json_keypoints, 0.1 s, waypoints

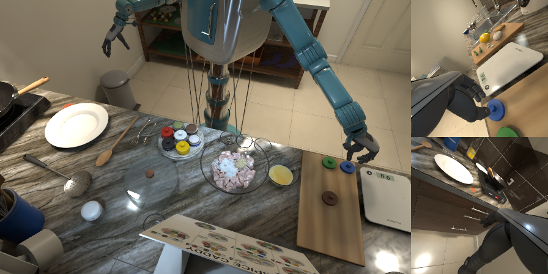R 382 -405 103, 0 0 -100, 100 0 0, 96, tips 15 -12 123, 21 106 124, 4 106 125. L 1 773 77, 0 0 -100, 68 -74 0, 22, tips 15 -28 125, 24 -65 125, 7 -65 126. Base. Camera 724 812 796, -38 -50 -78, -79 62 -1
{"right": {"points": [382.4, -405.0, 222.8, 324.4, -405.1, 102.9, 440.4, -405.1, 102.8], "thumb": [15.0, -12.0, 123.1], "index": [21.2, 105.6, 124.3], "middle": [4.0, 106.3, 125.3]}, "left": {"points": [1.2, 772.8, 196.6, 15.5, 757.1, 76.6, -13.1, 788.3, 76.5], "thumb": [14.8, -28.0, 124.8], "index": [23.6, -65.5, 125.4], "middle": [6.5, -65.2, 125.9]}, "base": [0.0, 0.0, 0.000]}

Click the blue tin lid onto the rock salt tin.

{"right": {"points": [382.8, -404.4, 222.5, 324.7, -404.5, 102.5, 440.7, -404.6, 102.4]}, "left": {"points": [2.7, 772.8, 172.2, 16.6, 757.5, 52.1, -11.9, 788.6, 52.3], "thumb": [14.9, -28.0, 124.8]}, "base": [0.0, -0.5, 0.000]}
